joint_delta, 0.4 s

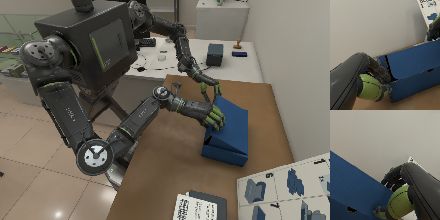R joints 54 25 -84 112 -19 -79 84, 526 -8 124, 62 6 -78, 77 10 63, 49, tips 15 11 125, 21 75 126, 4 75 126, -12 74 122, -27 71 110. L joints 31 58 -62 124 -7 -44 103, 475 149 83, 39 -46 -79, -92 -13 -38, 6, tips 15 -36 125, 21 -58 126, 4 -57 125, -13 -58 122, -28 -59 109. Torso joints 423. Base. Camera 570 -425 609, -36 59 -72, 88 47 -6

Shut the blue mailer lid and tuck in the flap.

R518494514480623513472499t500501500i500501500m500500500r500500500l500500500 L500499499496502503499499t500500500i501502499m500500500r500501500l500499499 B500500500
